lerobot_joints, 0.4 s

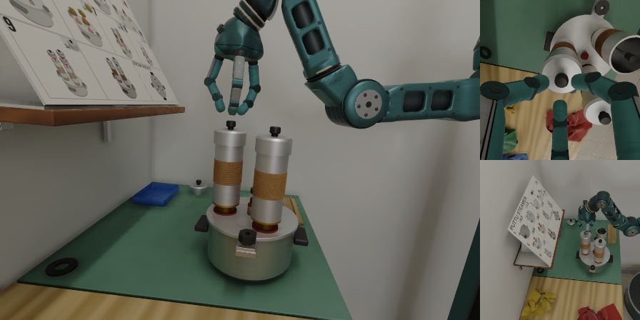R joints -10 75 73 -21 -108 -163, 656 65 333, 5 -1 -100, -94 35 -5, 31, tips 0 -23 152, 21 12 152, -20 12 152. Torso joints 576. Base. Camera 618 571 341, 3 -97 -22, -100 -5 7
{"j1.pos": -10.3, "j2.pos": 75.1, "j3.pos": 73.1, "j4.pos": -21.0, "j5.pos": -108.2, "j6.pos": -162.9, "grip.pos": 21, "thumb_x.pos": 0.0, "thumb_y.pos": -23.4, "thumb_z.pos": 151.9, "index_x.pos": 20.8, "index_y.pos": 12.0, "index_z.pos": 152.4, "middle_x.pos": -20.3, "middle_y.pos": 11.7, "middle_z.pos": 152.3, "t1.pos": 575.8, "forward.pos": 0.0, "left.pos": 0.0, "turn_left.pos": 0.0}

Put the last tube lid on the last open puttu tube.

{"j1.pos": -3.8, "j2.pos": 74.3, "j3.pos": 76.7, "j4.pos": -25.4, "j5.pos": -110.7, "j6.pos": -160.2, "grip.pos": 24, "thumb_x.pos": 0.0, "thumb_y.pos": -26.3, "thumb_z.pos": 151.9, "index_x.pos": 22.9, "index_y.pos": 13.1, "index_z.pos": 152.4, "middle_x.pos": -23.3, "middle_y.pos": 12.7, "middle_z.pos": 152.3, "t1.pos": 575.8, "forward.pos": 0.0, "left.pos": 0.0, "turn_left.pos": 0.0}
